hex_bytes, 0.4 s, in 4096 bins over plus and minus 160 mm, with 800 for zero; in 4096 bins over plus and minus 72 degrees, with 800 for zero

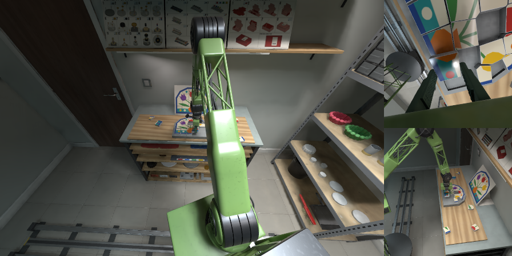R 36 781 770, 0 100 0, 11 0 99, 52. Base. Camera 1740, 0 70 71, 100 0 0

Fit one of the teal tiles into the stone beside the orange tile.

7D57F18507FF80780898E800800800
